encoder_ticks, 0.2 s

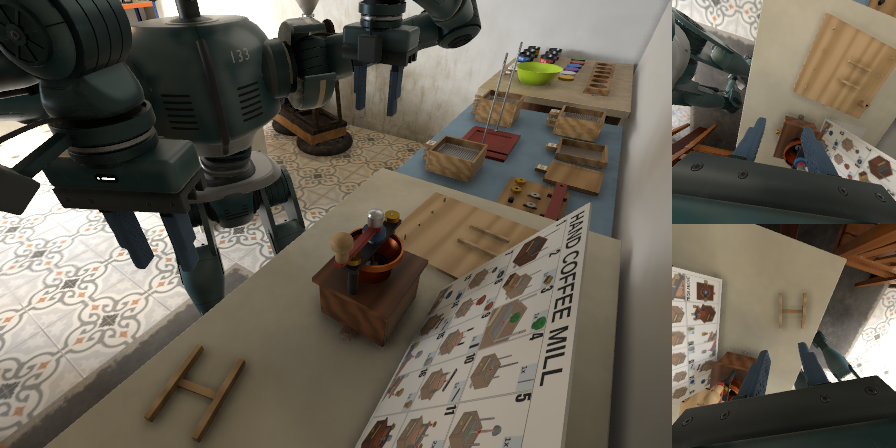R joints 108 27 -89 83 -75 102 87, 496 -118 273, 0 -1 -100, -50 -86 1, 40. L joints 121 65 -82 126 124 -110 12, 294 249 310, -1 0 -100, 83 55 -1, 50. Torso joints 354. Base. Camera 804 -62 512, -72 32 -62, 42 91 -2
3275,2356,1039,2987,1191,3205,3041,40,3422,2787,1111,3485,3455,798,2181,50,354,0,0,2048

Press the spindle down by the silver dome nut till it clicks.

done
